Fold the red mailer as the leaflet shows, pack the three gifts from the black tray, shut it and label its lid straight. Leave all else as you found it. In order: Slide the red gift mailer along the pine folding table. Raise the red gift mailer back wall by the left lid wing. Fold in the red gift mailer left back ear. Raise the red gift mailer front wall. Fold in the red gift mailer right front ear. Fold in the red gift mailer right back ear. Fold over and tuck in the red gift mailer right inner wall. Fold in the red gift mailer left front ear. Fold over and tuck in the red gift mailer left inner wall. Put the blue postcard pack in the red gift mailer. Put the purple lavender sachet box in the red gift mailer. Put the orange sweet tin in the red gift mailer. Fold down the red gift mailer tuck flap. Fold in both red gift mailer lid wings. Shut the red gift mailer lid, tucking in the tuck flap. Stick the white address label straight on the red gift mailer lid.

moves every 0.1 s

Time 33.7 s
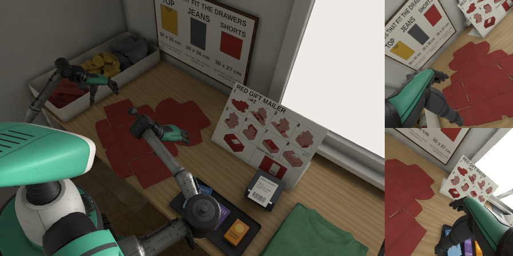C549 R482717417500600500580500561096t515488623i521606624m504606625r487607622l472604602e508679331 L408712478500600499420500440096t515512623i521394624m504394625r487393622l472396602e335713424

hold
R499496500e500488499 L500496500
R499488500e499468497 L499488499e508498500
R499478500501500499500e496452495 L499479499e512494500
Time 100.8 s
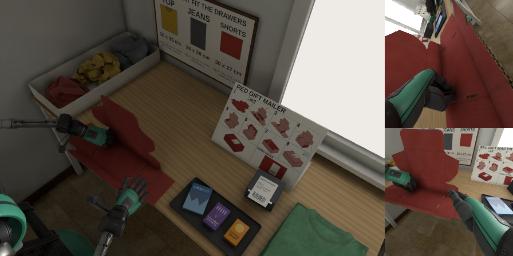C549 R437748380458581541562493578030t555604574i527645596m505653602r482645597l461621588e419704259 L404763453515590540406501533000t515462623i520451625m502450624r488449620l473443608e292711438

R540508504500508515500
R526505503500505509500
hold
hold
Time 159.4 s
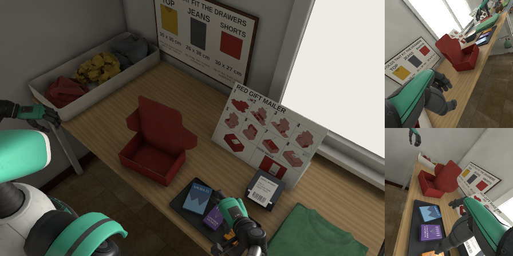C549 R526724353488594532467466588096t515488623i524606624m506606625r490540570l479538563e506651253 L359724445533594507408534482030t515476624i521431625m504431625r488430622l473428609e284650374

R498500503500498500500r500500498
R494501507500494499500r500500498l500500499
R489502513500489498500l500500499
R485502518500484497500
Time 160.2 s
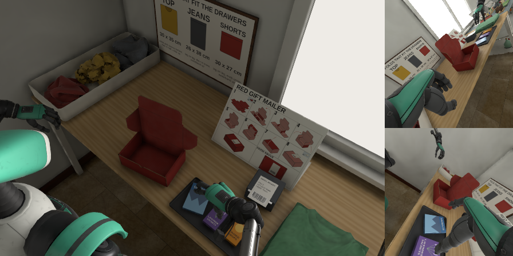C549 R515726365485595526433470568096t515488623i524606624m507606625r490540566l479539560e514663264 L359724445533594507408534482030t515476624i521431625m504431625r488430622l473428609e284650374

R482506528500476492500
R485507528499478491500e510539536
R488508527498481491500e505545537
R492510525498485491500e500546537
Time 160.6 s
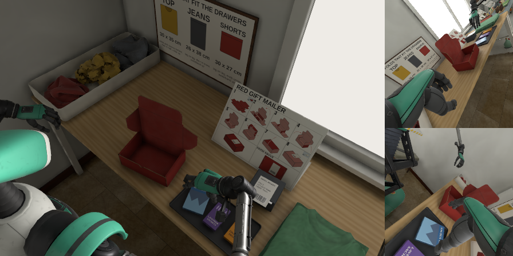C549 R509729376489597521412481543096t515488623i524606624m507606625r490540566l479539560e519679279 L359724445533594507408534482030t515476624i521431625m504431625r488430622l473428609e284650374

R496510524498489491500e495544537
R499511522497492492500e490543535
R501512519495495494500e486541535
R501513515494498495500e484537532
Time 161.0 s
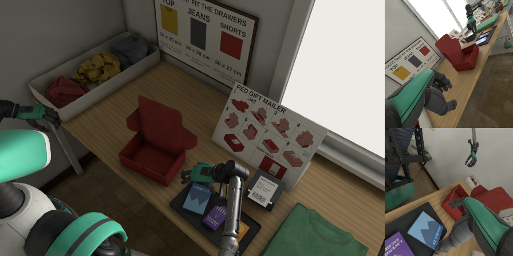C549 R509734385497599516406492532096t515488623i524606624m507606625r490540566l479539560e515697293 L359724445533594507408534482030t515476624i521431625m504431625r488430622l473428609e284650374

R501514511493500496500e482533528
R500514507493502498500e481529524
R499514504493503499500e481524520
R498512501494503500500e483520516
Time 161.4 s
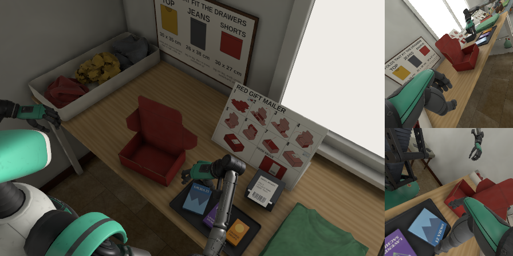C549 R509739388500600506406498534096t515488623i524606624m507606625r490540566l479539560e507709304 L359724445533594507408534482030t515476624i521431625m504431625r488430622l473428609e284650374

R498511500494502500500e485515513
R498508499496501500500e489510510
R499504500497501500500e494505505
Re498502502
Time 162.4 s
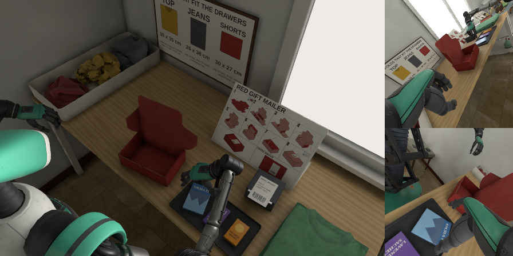C549 R509743388500600500407500537096t515488623i524606624m507606625r490540566l479539560e502713308 L359724445533594507408534482030t515476624i521431625m504431625r488430622l473428609e284650374

hold
hold
hold
R498518496t500501500i500499500m500499500
R498534492
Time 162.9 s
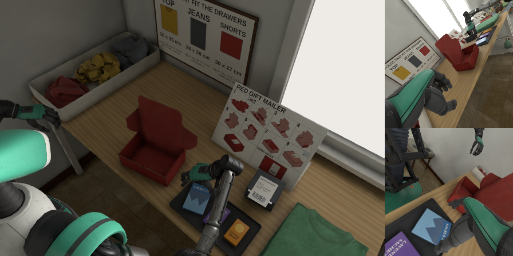C549 R508745387500600500407500537096t515488623i524605624m507606625r490540566l479539560e502714307 L359724445534594507408534482030t515476624i521431625m504431625r488430622l473428609e284650374

R498538492
R499530496
R499525498
R500521499
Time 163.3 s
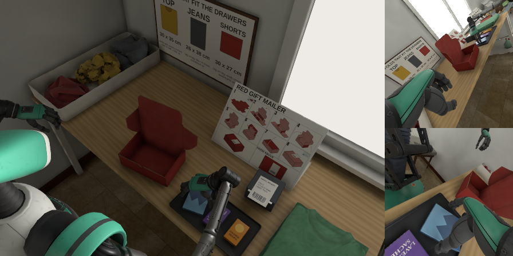C549 R508758385500600500407500536096t515489623i524605624m507605625r490540566l479539560e499717304 L359724445533594507408534482030t515476624i521431625m504431625r488430622l473428609e284650374

R500512500
R500504500
R500500500
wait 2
Rt500510501i500491501m500494500
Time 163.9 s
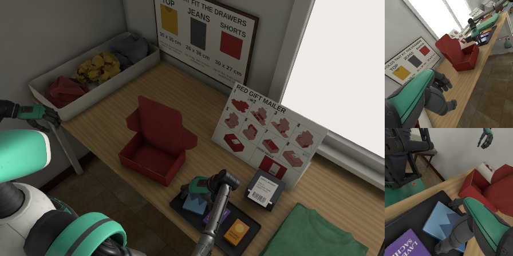C549 R508762385500600500407500536096t515489623i524605624m507605625r490540566l479539560e499718304 L359724445533594507408534482030t515476624i521431625m504431625r488430622l473428609e284650374

Rt500516501i500486501m500489500
Rt500514501i500486500m500487500
Rt500501500i500499500m500489500
Rt501510501i499495501m500499500r500501499l500500499
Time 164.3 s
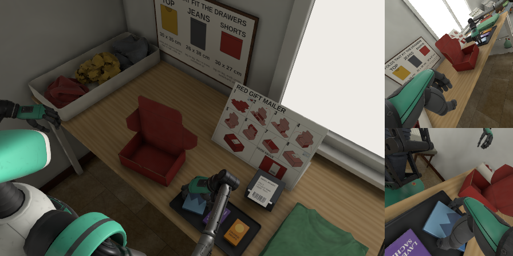C549 R508762385500600500407500536081t515499624i524595625m507595625r490540566l479539560e499718304 L359724445533594507408534482030t515476624i521431625m504431625r488430622l473428609e284650374

Rt501522501i499490502m500496501r500500497l500500497
Rt501532499i499486501m500492500l501500497
Rt501529499i499485501m500489500r500500497
R500494500i499483501m500487500r500500497l501501497
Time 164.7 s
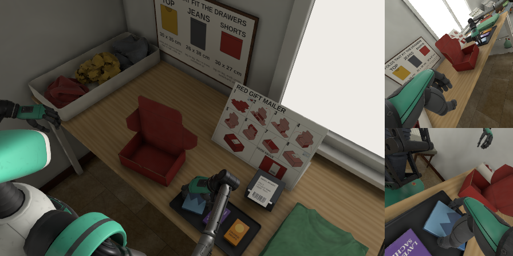C549 R508762385500600500407500537079t515502625i524596625m507596625r490540563l479539557e499718304 L359724445533594507408534482030t515476624i521431625m504431625r488430622l473428609e284650374

R500482500r500500497
R500472500r500500497l500500498
R500468500r500500497l500500498
R500473500
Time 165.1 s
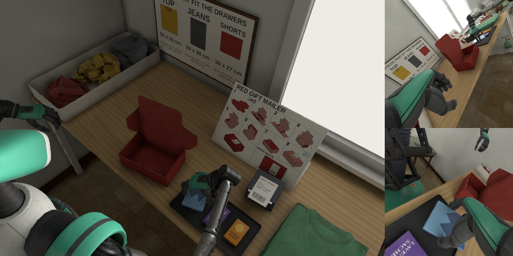C549 R508753385500600500407500537078t515502625i524595625m507596625r490540560l479540554e501716304 L359724445533594507408534482030t515476624i521431625m504431625r488430622l473428609e284650374

R500485501r500501498l500501498
hold
R500500500
Rr499501499l500501499
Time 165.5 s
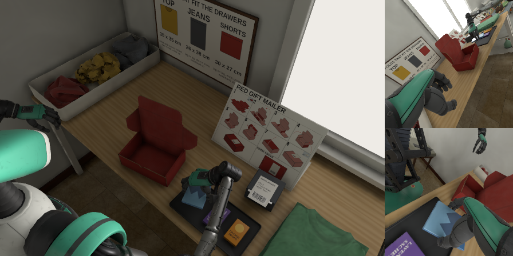C549 R508749385500600500407500536078t515502625i524595625m507596625r491541558l479541552e501715305 L359724445533594507408534482030t515476624i521431625m504431625r488430622l473428609e284650374

R494493503500501500500
R482480510500502500500
R470472519500502500500r500501499
R465473527500502500500
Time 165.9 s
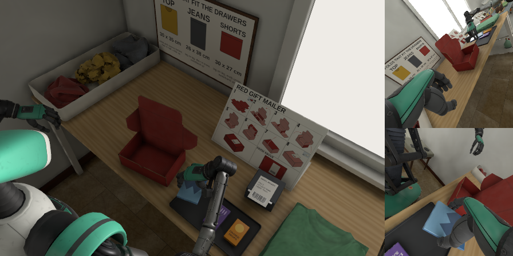C549 R501742389500600500408500538078t515502625i524595625m507596626r490541557l478542551e501715307 L359724445533594507408534482030t515476624i521431625m504431625r488430622l473428609e284650374

R464482532500502500500
R465491536501503500500
R465498538501503501500
R466500539500503501500
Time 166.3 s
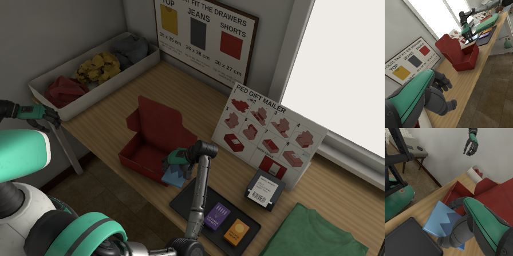C549 R487738403500600500409500542078t515502625i524595625m507596626r490542556l478542551e496716319 L359724445533594507408534482030t515476624i521431625m504431625r488430622l473428609e284650374

R466500539500502500500
R465500540501503500500
R465501540501503500500
R465502539501503500500
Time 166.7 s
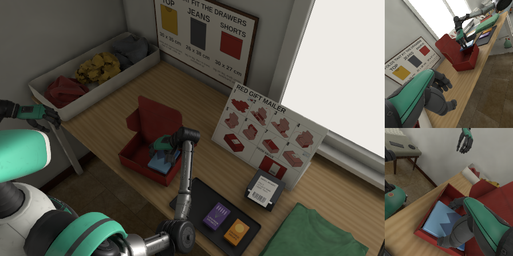C549 R473739419500600499411500545078t515502625i524595625m507596626r490542556l478542551e489714332 L359724445533594507408534482030t515476624i521431625m504431625r488430622l473428609e284650374

R468508536e486491527
R474522529501502500500e488494519
R481536520
R489546510
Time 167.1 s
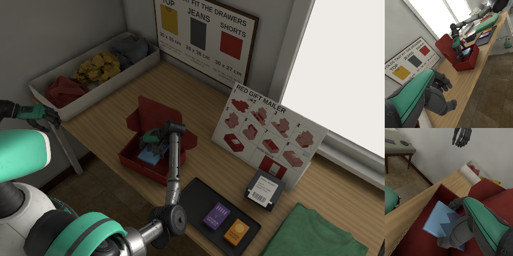C549 R461746431500600499412500548078t515502625i524595625m507596626r490542556l478542551e483712341 L359724445533594507408534482030t515476624i521431625m504431625r488430622l473428609e284650374

R495545503
R498535500
R500521499t501515500i499491501m499493500
R500509499t500501500i500499500m500499500
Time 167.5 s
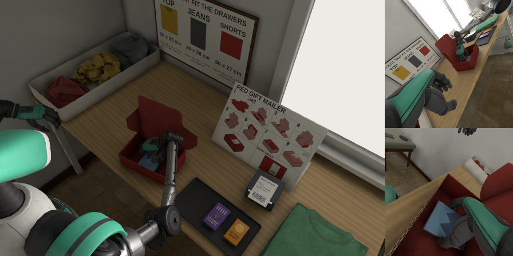C549 R460761432499600500412500548079t515502625i524595625m507596626r490542556l478542551e479714341 L359724445533594507408534482030t515476624i521431625m504431625r488430622l473428609e284650374

R500502499500500499500t500499500i500501500m500501500
Rt500499500i500502500m500502500
Rt500499500i500502500m500502500
Rt500499500i500502500m500503500
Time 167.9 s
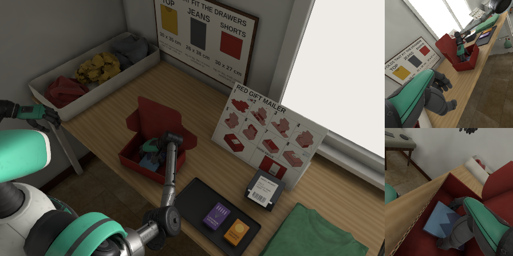C549 R460762432500600500412500548084t515499624i524598625m506598626r490542556l478542551e479715341 L359724445533594507408534482030t515476624i521431625m504431625r488430622l473428609e284650374

Rt500497500i500503500m500504500
Rt500496500i500502500m500502500r500500501l500499501
Rr500499502l500499504
Rt500498500m500499500r500499506l500499503
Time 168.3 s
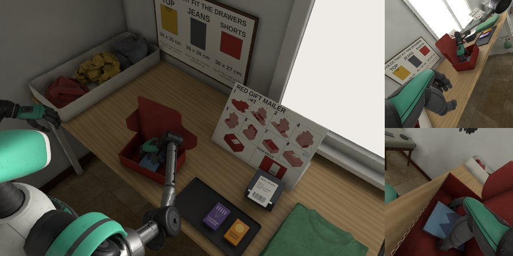C549 R460762432500600500412500548091t515494624i524600625m507601626r490541558l478540554e479715341 L359724445533594507408534482030t515476624i521431625m504431625r488430622l473428609e284650374

R500490500t500505500i500494500m500496500r500499509l501498507
R501469500m500496500
R504452499t500505500i500495500m500496500
R511448495500501500500t500503500i500497500m500495500
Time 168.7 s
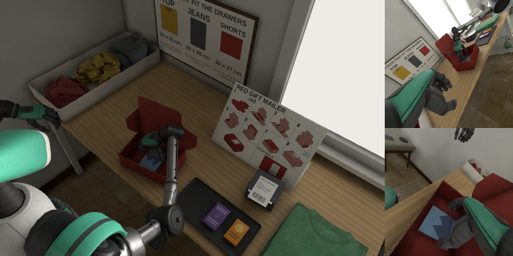C549 R461748432501600500412500548080t515500624i524594625m506596626r490540566l479539560e482713341 L359724445534594507408534482030t515476624i521431625m504431625r488430622l473428609e284650374

R522459488500502501500t500501500i500499500m500501500e522490493
R536475481500503501500t500507501i500496501m500498500r500500499l500501499
R546490475499503501500t500501500i500499500l500501500
R549498472499503500500t500503500i500498500
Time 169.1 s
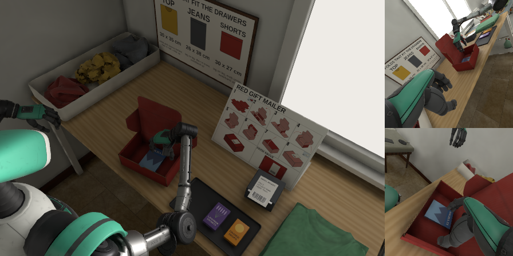C549 R476739424500600500414500551074t515503625i524591626m506594626r490541566l479539559e491711335 L359724445534594507408534482030t515476624i521431625m504431625r488430622l473428609e284650374

R549500472500503500500t501508500i499496500m500496500r500500498l500500498e523498473
R549501473500504500500t500498500i500501500m500499500r500500501l500499500e523495473
R549501473499504500500r500500501
R548500471499504500500
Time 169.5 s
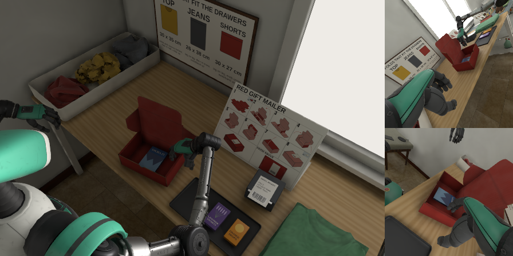C549 R496739413500600500417500556074t515503625i524592626m506592626r490540566l478539559e500709324 L359724445534594507408534482030t515476624i521431625m504431625r488430622l473428609e284650374

R544501467500504500500
R539502462500504500500
R534503457500503500500
R529504453499503500500
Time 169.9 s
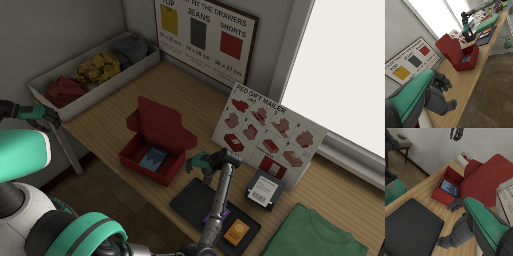C549 R512740397500600501420499560075t515502625i524592626m506592626r490540566l478539559e505709311 L359724445534594507408534482030t515476624i521431625m504431625r488430622l473428609e284650374

R527504450499504500500
R526504450499504500500
R525504450500504500500
R525505450500503500500
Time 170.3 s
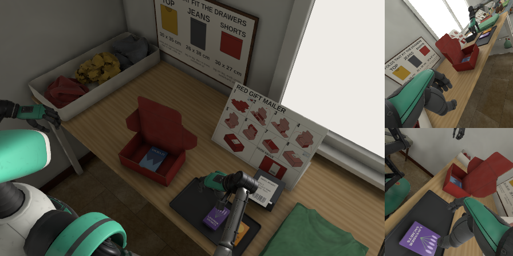C549 R522742376500600501423499564075t515502625i524592626m506593626r490540566l478539559e508707292 L359724445534594507408534482030t515476624i521431625m504431625r488430622l473428609e284650374

R521504459499503500500
R511502478
R503500494
hold
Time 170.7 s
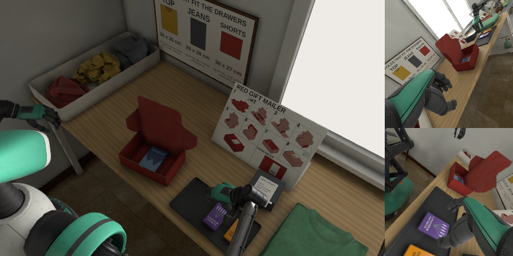C549 R526742368500600500425500566076t515502625i524592626m506593626r490540566l478539559e508705283 L359724445534594507408534482030t515476624i521431625m504431625r488430622l473428609e284650374

R500500501
hold
hold
R500501499
L501500499
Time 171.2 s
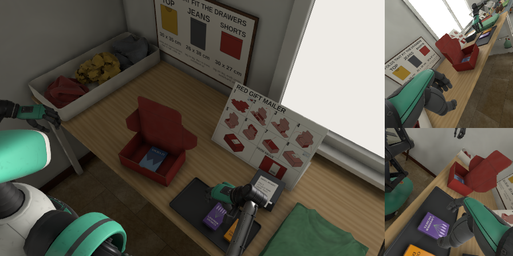C549 R526743368500600500425500566076t515502625i524592626m506593626r490540566l478539559e508705283 L359724445533594507408534482030t515476624i521431625m504431625r488430622l473428609e284650374

hold
hold
hold
R499518501
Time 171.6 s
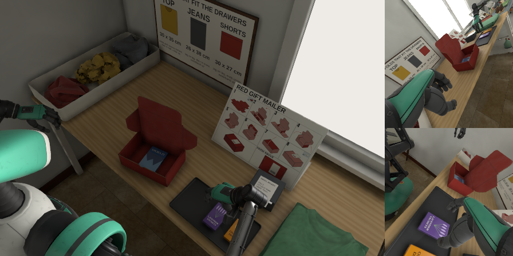C549 R526743368500600500425500566076t515502625i524592626m506593626r490540566l478539559e508705283 L359724444533594507408534482030t515476624i521431625m504431625r488430622l473428609e284650374

R499535501500499500500
R499539500
R500529500
R499524500
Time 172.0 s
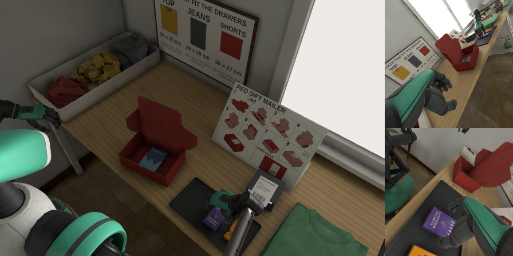C549 R526757369500600500424500565076t515502625i524592626m506593626r490540566l478539559e506709284 L359724444533594507408534482030t515476624i521431625m504431625r488430622l473428609e284650374

R499520500 L499499500
R500513499
hold
hold
R500500500
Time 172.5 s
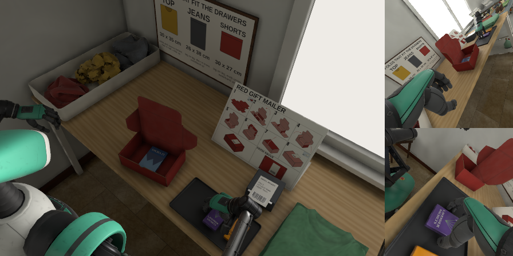C549 R526762369500600500424500565076t515502625i524592626m507593625r490540566l478539559e505711285 L359724444533594507408534482030t515476624i521431625m504431625r488430622l473428609e284650374

Rt500501500i500498500m500497500
Rt500507500i500492500m500492500
Rt500510500i500489500m500488500
Rt500510500i500489500m500488500
Rt500509500i500495500m500489500
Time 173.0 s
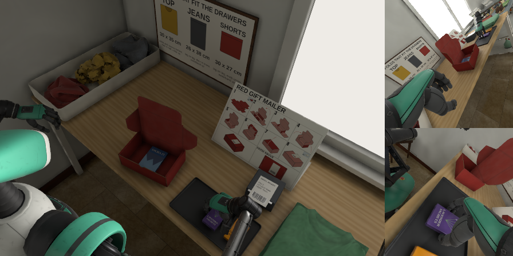C549 R526762369500600500424500565058t515509625i524582626m507582625r490540566l478539559e505711285 L359724444534594507408534482030t515476624i521431625m504431625r488430622l473428609e284650374

Rt500498500i499500500m499500500
Rt501509499i499496499m500497499r500500499l501501499
Rt501519498i499491499m500493498r500500497l501501498
R500498500t502527496i499488499m500488498l501500497
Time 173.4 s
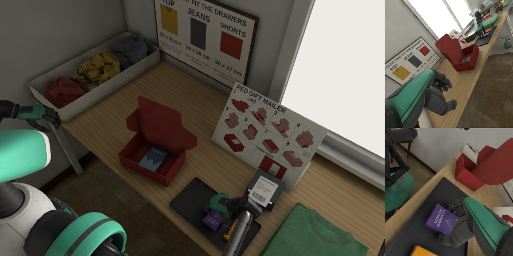C549 R526762369500600500424500565055t515510625i523581625m506581625r490540565l479539558e505711285 L359724444533594507408534482030t515476624i521431625m504431625r488430622l473428609e284650374

R500488500r500500497l501500497
R500476501t502527495i499485498m499486497r500500497
R500469501r500500497l500500498
R500470500r500500497l500500498 L500500500
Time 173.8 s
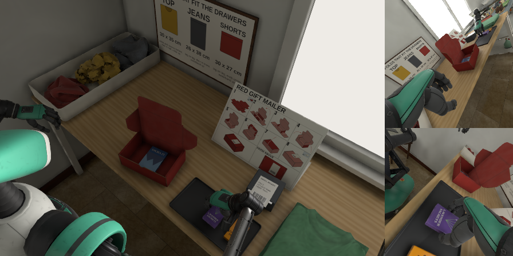C549 R526754369500600500424500565053t515512624i523580625m506580625r490540561l479539555e506708284 L359724444533594507408534482030t515476624i521431625m504431625r488430622l473428609e284650374

R501480500t501526495m500486497l500500498
R500492500r500501497l500501498
hold
hold
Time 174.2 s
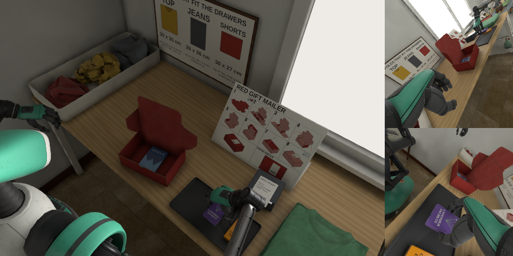C549 R526749369500600500424500565053t515512624i523580625m506580625r490541558l479540553e507707283 L359724445533594507408534482030t515476624i521431625m504431625r488430622l473428609e284650374

R481493511500499500500r499501498l500501499
R462485522500497500500
R452481528500496500500
R452482528500496500500r500502499l500501499
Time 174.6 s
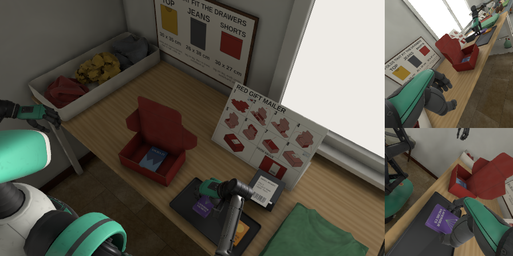C549 R514745375500600500422501563053t515511624i523580625m506580625r490542556l478541551e506709286 L359724444533594507408534482030t515476624i521431625m504431625r488430622l473428609e284650374

R452483529501496501500
R454485530501496501500
R457488534500496500500
R459492539500496500500
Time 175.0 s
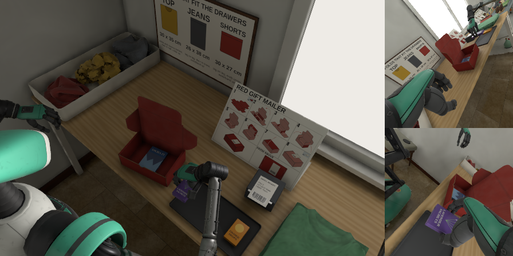C549 R495739388500600500419500558053t515511624i523580625m506580625r490543556l478542551e505712297 L359724444533594507408534482030t515476624i521431625m504431625r488430622l473428609e284650374

R462496544500496500500
R465500546501497501500
R467501547501497500500
R467501546501496500500
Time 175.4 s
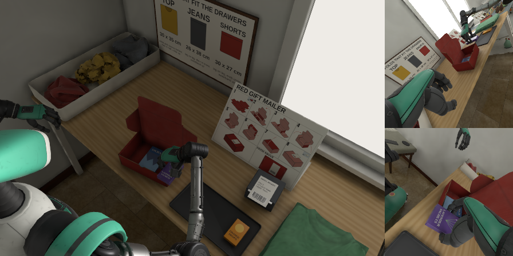C549 R480738406500600499416500554053t515511624i523580625m506580625r490543556l478542551e499714317 L359724445533594507408534482030t515476624i521431625m504431625r488430622l473428609e284650374

R467500546501496500500
R467501546501496500500
R468507545501497500500
R470515541501497500500
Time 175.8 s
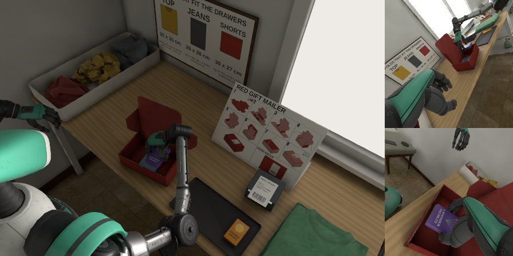C549 R467739425500600499413500549053t515511624i523580625m506580625r490543556l478542551e491711336 L359724445533594507408534482030t515476624i521431625m504431625r488430622l473428609e284650374

R478532527
R487545513501499500500
R495544503
R499532500t500520498i500489499m500490498
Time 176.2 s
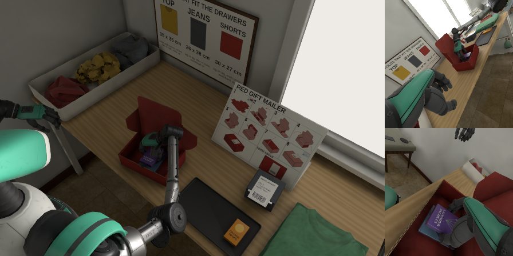C549 R460754432500600499412500547053t515511624i523580625m506580625r490543556l478542551e483711342 L359724445533594507408534482030t515476624i521431625m504431625r488430622l473428609e284650374

R500517500t500507500i500496500m500496500
Rt500499500i500501500m500501500
Ri499502500m500501500
Rt501499500i500502500m500502500
